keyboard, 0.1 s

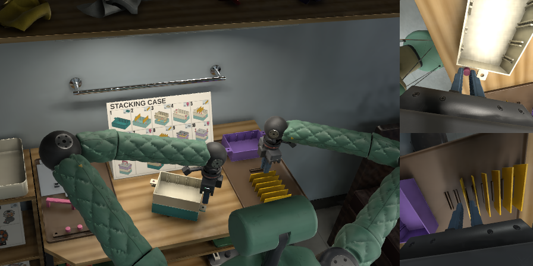R 418 1384 1490, 0 100 0, 33 0 -94, 16. L 176 1347 1268, 0 100 0, 17 0 99, 15. Camera 1455, 7 64 77, 99 -11 0

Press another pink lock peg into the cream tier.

L> f4 x15
